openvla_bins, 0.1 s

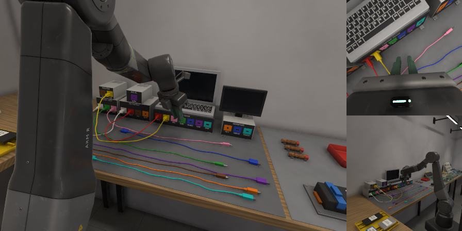R 20 5 749, 24 72 65, 71 33 -62, 18. Base. Camera 392, 6 -91 -40

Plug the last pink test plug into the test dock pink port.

140 131 125 127 140 133 41 128 128 128
